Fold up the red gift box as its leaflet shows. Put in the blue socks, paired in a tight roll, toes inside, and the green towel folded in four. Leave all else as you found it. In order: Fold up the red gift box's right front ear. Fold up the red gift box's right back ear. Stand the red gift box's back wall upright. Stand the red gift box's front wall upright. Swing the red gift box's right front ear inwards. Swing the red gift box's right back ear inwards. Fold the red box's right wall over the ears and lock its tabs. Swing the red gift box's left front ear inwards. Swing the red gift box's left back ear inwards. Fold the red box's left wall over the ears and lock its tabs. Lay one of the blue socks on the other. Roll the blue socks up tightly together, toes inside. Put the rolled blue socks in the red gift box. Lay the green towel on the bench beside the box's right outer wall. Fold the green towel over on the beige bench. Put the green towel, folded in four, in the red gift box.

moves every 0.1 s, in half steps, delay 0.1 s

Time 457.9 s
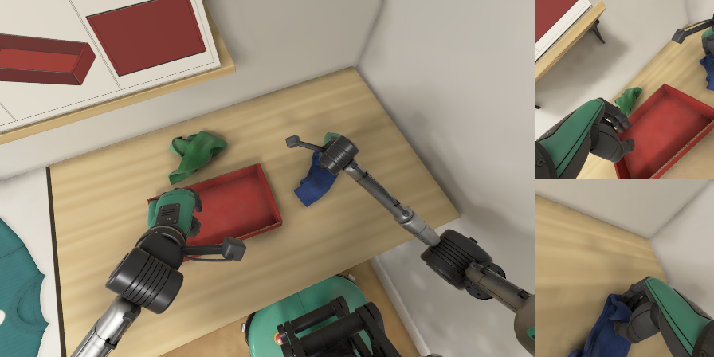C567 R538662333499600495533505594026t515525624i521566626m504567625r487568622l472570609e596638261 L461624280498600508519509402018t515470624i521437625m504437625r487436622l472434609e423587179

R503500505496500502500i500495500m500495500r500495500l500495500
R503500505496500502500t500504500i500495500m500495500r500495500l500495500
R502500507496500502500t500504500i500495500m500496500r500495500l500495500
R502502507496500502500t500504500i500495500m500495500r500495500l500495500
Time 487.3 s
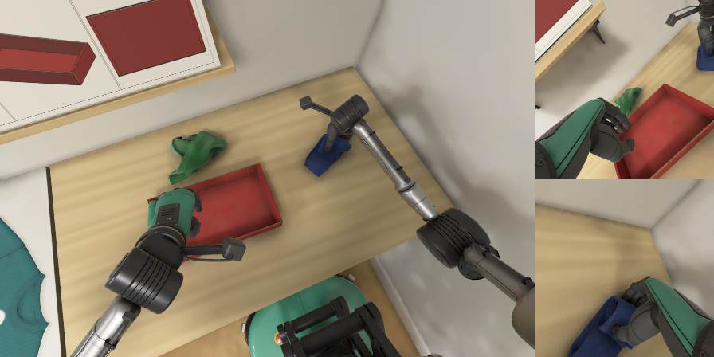C567 R544662348491598480542522588039t515518625i521573625m504572625r488573622l472577609e592630271 L461624280498600508519509402018t515470624i521437625m504437625r487436622l472434609e423587179

R500502500496500502500t500506500i500495500m500495500r500495500l500495500
R498502499496500502500t500506500i500495500m500495500r500495500l500495500
R500502497t500507500i500495500m500495500r500495500l500495500
R498502496496500502500t500507499i500495500m500494500r500494500l500495500
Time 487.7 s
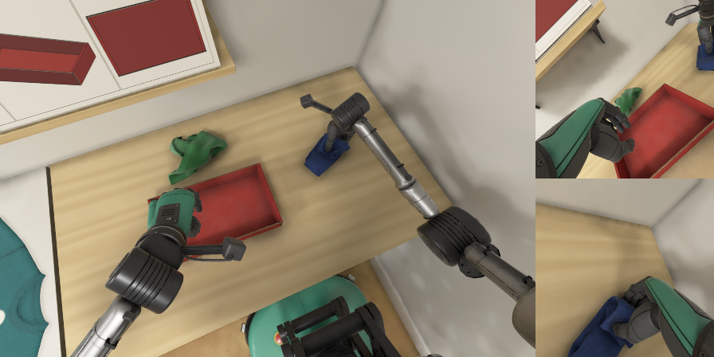C567 R544662348490597478542524588029t515522625i521567626m504566626r487567622l472571609e592629272 L461624280498600508519508402018t515470624i521437625m504437625r487436622l472434609e423587179

R498502496t500508499i500494500m500494500r500494500l500495500
R498502496496500502500t500508500i500494500m500494500r500494500l500495500
R498502496t500507500i500493500m500494500r500494500l500495500
R497502495496500502500t500502499i500493499m500494499r500494500l500495500
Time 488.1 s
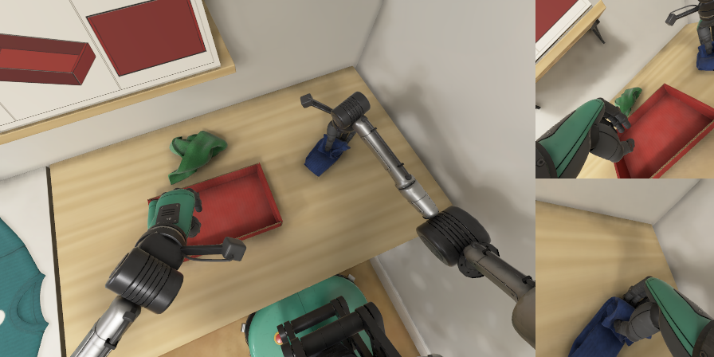C567 R544662347489596476541527587019t515527625i521561626m504560626r487560622l472565609e592629272 L461624280498600508519509402018t515470624i521437625m504437625r487436622l472434609e423587179

Ri500492499m500493499r500494499l500495500
R500502497i500492499m500493499r500494499l500494500
Rm500494499r500494500l500494500
Ri500493498m501494499r500495500l501494500
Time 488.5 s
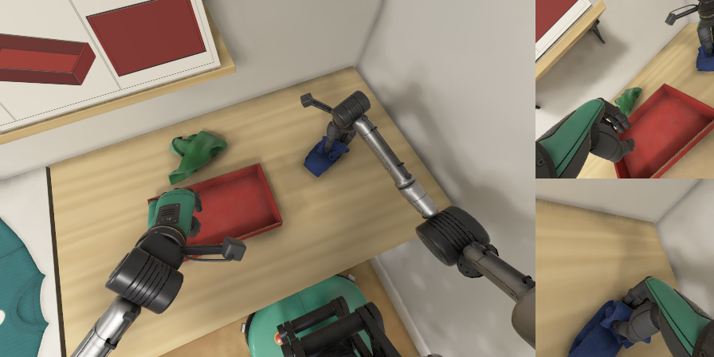C567 R544662347488596474541529587015t515524625i521555626m503554626r487553622l472558609e591629272 L461624280498600508519508402018t515470624i521437625m504437625r487436622l472434609e423587179

Rt500506499r500495500l501494500
Rt500511498m501498499l500495500
Rt500516497i499494498m500497498
Rt500519496i499493498
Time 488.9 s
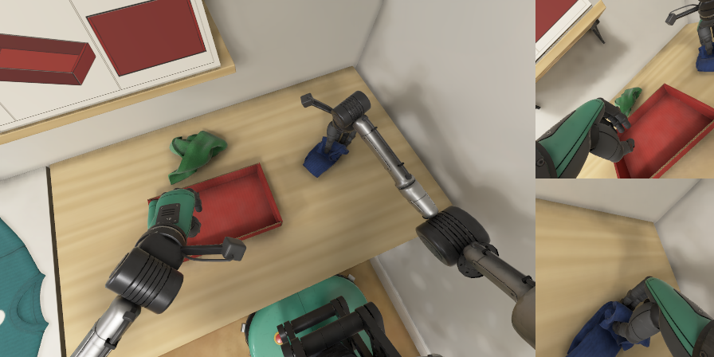C567 R544662347488596474541529587014t516523625i522552626m504551626r487548622l472550610e591629272 L461624280498600508519508402018t515470624i521437625m504437625r487436622l472434609e423587179

Rm500496498
Rt500518496i499492497m500495498
Ri499491497
Rt500518496
Rm501494498
Rt500519496i499491497
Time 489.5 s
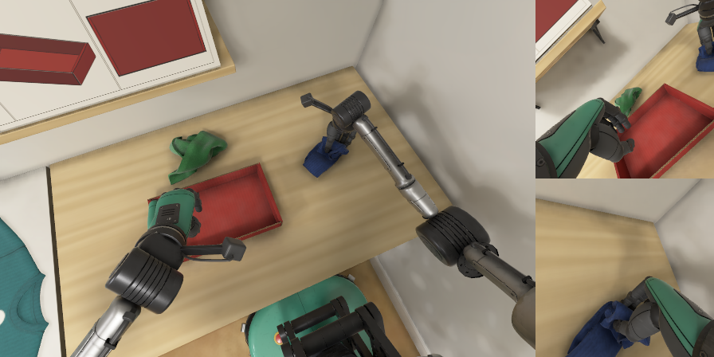C567 R544662347488596474541529587011t516525625i522551626m503552626r487548622l472549609e591629272 L461624280498600508519509402018t515470624i521437625m504437625r487436622l472434609e423587179

hold
Rm501494497
R500498500504500498500t501520495i498491496m500493497
R500494500512500495500
R501490498519502490500
R503484500526502488500
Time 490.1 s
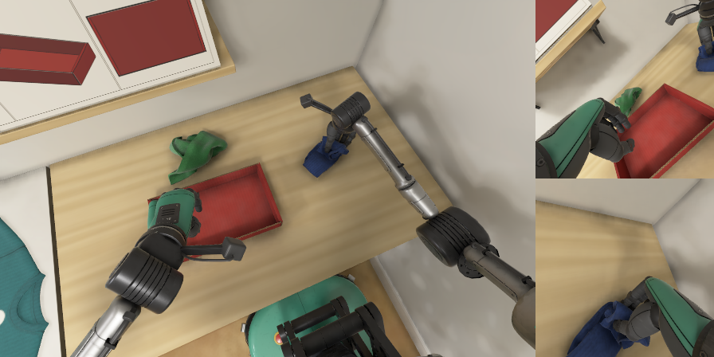C567 R544662347489597477541525588010t516525626i521551626m503551627r487548622l472549609e592630271 L461624280498600508519508402018t515470624i521437625m504437625r487436622l472434609e423587179

R503482500529502485500
R501484498530502484500
R498486499532502485500
R500488500533502484500
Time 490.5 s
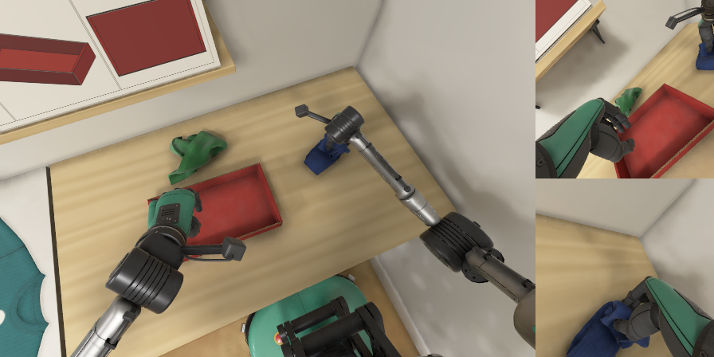C567 R544659347498600496544504590009t516527625i520552626m503551627r487548622l472549609e595632269 L461624280498600508519508402018t515470624i521437625m504437625r487436622l472434609e423587179

R503488500531502482500
R503490500530502484500
R501494498530502484500
R501494498530502484500
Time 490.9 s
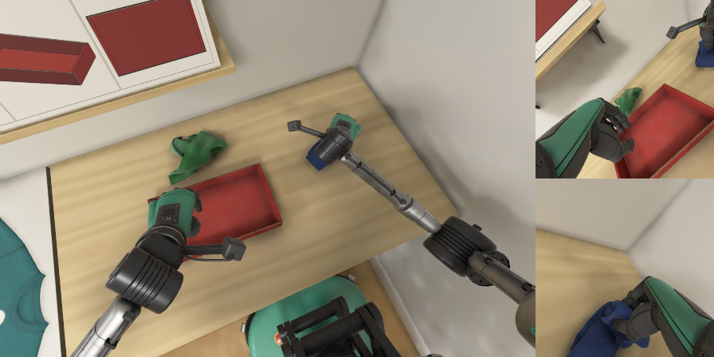C567 R545656348510598518545479587009t516527625i520552626m503551627r487548622l472549609e597633267 L461624280498600508519508402018t515470624i521437625m504437625r487436622l472434609e423587179

R501496498530502484500
R501498498530502484500
R501500498530502484500i500489496
R501500498531502482500
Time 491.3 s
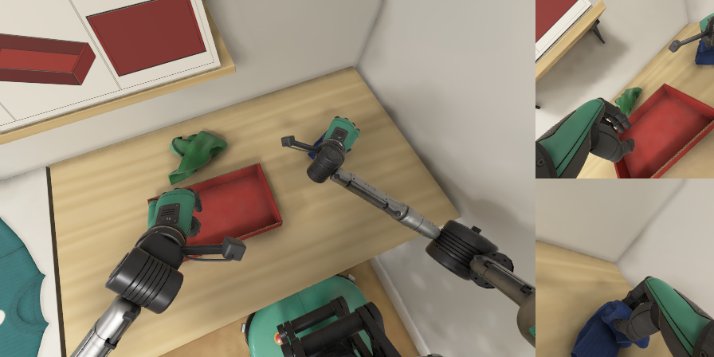C567 R546655348521590538543457579009t516527625i521552626m503551627r487548622l472549609e598635266 L461624280498600508519508402018t515470624i521437625m504437625r487436622l472434609e423587179

R501502498531502482500
R501504498530502484500
R498502499530502484500
R498502499529502482500e493496505
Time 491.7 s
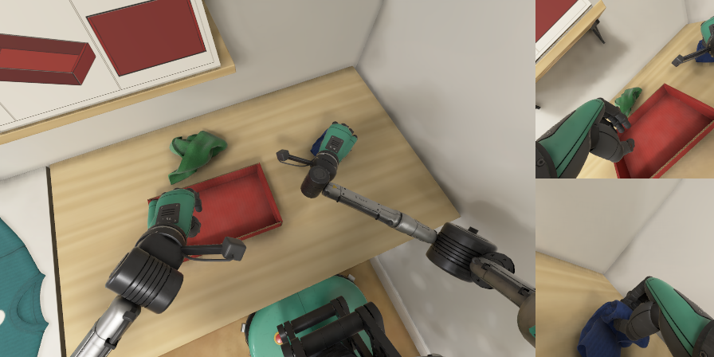C567 R546655349531577556538436567009t516527625i522552626m503551627r487548622l472549609e598635265 L461624280498600508519508402018t515470624i521437625m504437625r487436622l472434609e423587179

R498502499526502486500
R503502500521502489500
R500502497512500492500
R497502495507500495500
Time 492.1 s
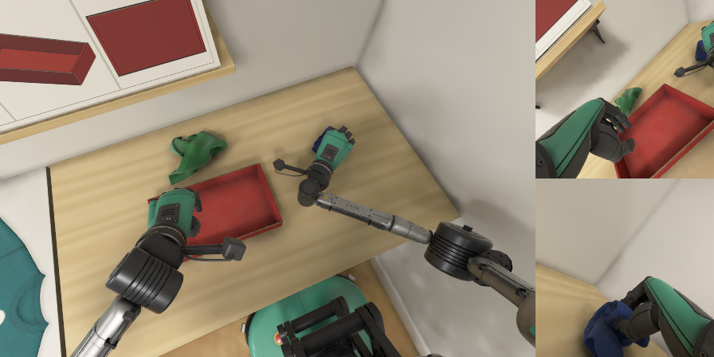C567 R547655349539562568532422554009t516527625i522552626m503551627r487548622l472549609e596635265 L461624280498600508519508402018t515470624i521437625m504437625r487436622l472434609e423587179

R494504492504502498500
R491506489504502498500
R489508485503502497500
R488508484501502498500
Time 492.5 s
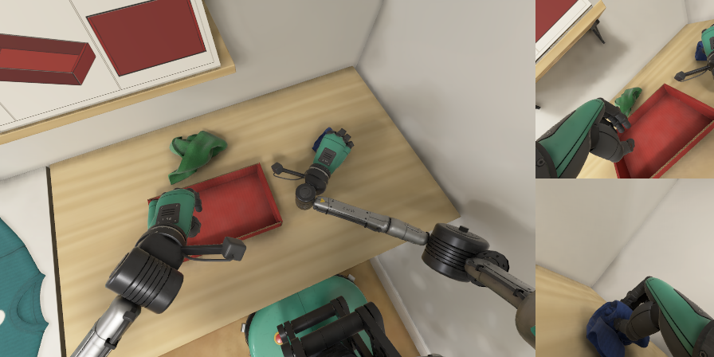C567 R546656348541559570530419550009t516528625i523552626m503551627r487548622l472549609e595635265 L461624280498600508519508402018t515470624i521437625m504437625r487436622l472434609e423587179

R489506485500504500500
R489504485
R491504486499502502500
R494504489
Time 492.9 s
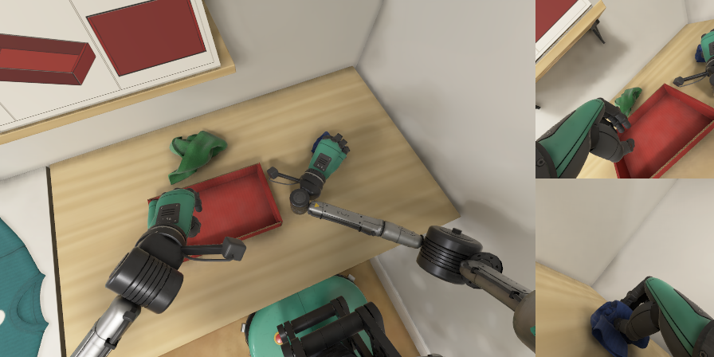C567 R543658345543558569531419549009t516528625i523552626m503551627r487548622l472549609e592636264 L461624280498600508519508402018t515470624i521437625m504437625r487436622l472434609e423587179

hold
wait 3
Ri498490497m502494497r501500499
Rt500512497i498497499m501501498r500506500l499506501
Rt499503499i499509500m501512500r500513500l499515501
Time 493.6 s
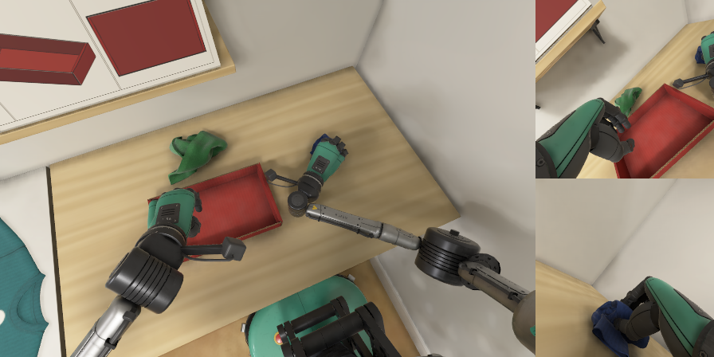C567 R542658343543559569531419550009t516528625i522552626m503551627r487548622l472549609e591636263 L461624280498600508519508402018t515470624i521437625m504437625r487436622l472434609e423587179

Rt499497499i499516500m500514499r499522501l500518500
Rt499496499i499516499m500516499r501516500l501517499
Rt499495499i499513497m500510498r501509499l501509499
Rt500498500i500505499m500504499l501505499
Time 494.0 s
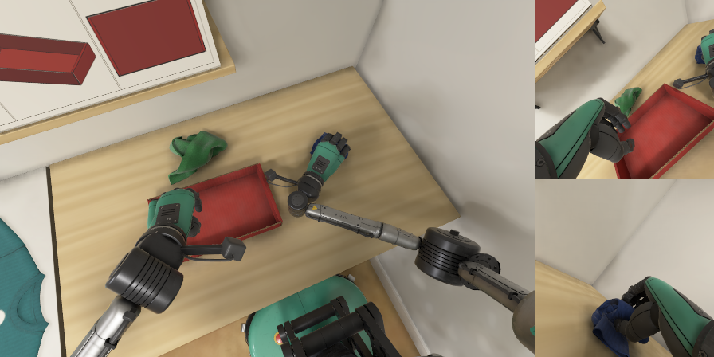C567 R542658343543559569531419550025t515526624i521566626m504566626r487568623l472567610e591636263 L461624280498600508519508402018t515470624i521437625m504437625r487436622l472434609e423587179

Ri501500500
R498498499
R498498499497502500500t500506499i500501500r500497500l500497500
R497496497t500510498i499499499m500498499
